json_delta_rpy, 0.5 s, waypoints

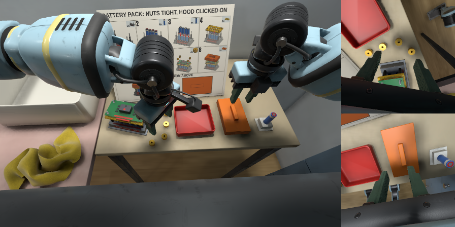R 460 -227 926, 1 0 -100, 1 -100 0, 36. L 405 13 905, 1 0 -100, -77 64 -1, 62. Base. Head -3 58. Camera 182 -4 1298, 53 -3 -84, -5 -100 0

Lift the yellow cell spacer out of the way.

{"right": {"position": {"x": 0.2, "y": 0.6, "z": -0.1}, "rotation": {"roll": -0.1, "pitch": 0.0, "yaw": 0.0}}, "left": {"position": {"x": 54.9, "y": 76.4, "z": 10.6}, "rotation": {"roll": -0.1, "pitch": 0.5, "yaw": 24.3}, "grip": 0.80}, "base": {"forward": -0.1, "left": 0.1, "turn_left": 0.0}, "head": {"pan": 0.0, "tilt": -0.1}}
